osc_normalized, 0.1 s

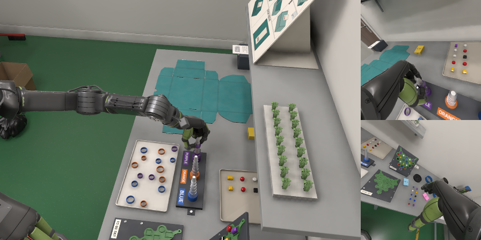R 445 -102 333, 0 0 -100, 100 0 0, 96, tips 15 -12 123, 21 106 124, 4 106 125, -13 107 122, -28 104 102. L 633 440 84, 27 -15 -95, -56 -83 -3, 11, tips 17 -25 106, 18 -59 108, 7 -44 69, -10 -41 61, -21 -40 55. Base. Camera 787 -288 913, -21 69 -69, 95 30 1

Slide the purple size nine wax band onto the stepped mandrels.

[0.000, 0.000, 0.000, 0.000, 0.000, 0.000, -1.00, 0.000, 0.000, 0.000, 0.000, 0.000, 0.000, 0.000, 0.000, 0.000, 0.000, 0.000, 0.000, 0.000, 0.000, 0.000, -0.003, 0.001, -0.037, 0.000, 0.000, 0.000, 0.84, 0.000, 0.000, 0.000, 0.000, 0.000, 0.000, 0.000, 0.000, 0.000, 0.000, 0.000, 0.000, 0.000, 0.000, 0.000, 0.000, 0.000, 0.000]
